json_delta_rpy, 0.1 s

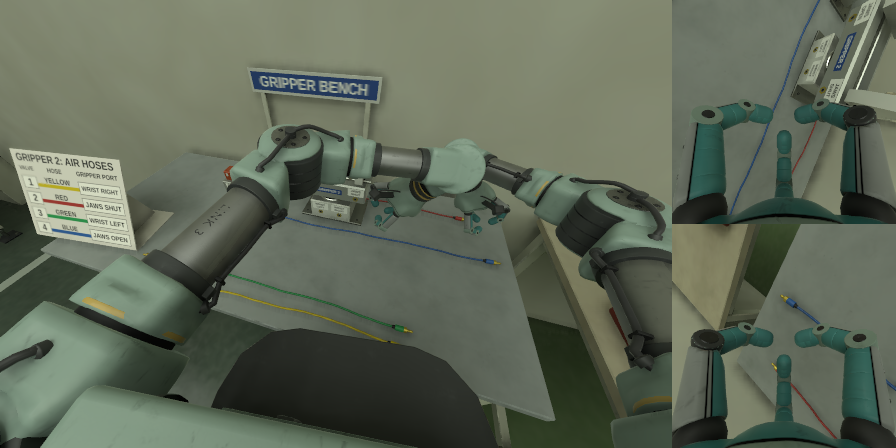R 602 -343 151, -8 -57 -82, 12 81 -57, 27, tips 0 -22 133, 19 11 133, -19 11 133. L 550 -40 212, 34 46 -82, 49 65 58, 27, tips 0 21 132, 19 -11 133, -19 -11 133. Base. Camera 106 4 623, 68 11 -73, 15 -99 -1

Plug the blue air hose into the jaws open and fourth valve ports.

{"base": {"forward": -0.9, "left": -5.8, "turn_left": 0.1}}
